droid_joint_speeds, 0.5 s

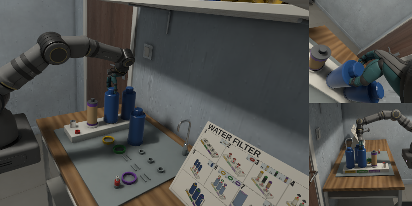R joints 17 44 27 65 19 72 -90, 558 94 229, 1 -1 -100, 5 100 -1, 53, tips 12 6 104, 20 71 106, 6 72 105. Torso joints 573. Base. Camera 66 -805 608, 61 69 -39, 78 -62 12

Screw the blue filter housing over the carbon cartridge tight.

[-0.18, 0.34, 0.03, -0.61, -0.18, 0.54, -0.32, 0.35, 0.000, 0.000, 0.000, 0.000, 0.000, 0.000, 0.000, 0.000, 0.000, 0.000, 0.000, 0.000, 0.000]
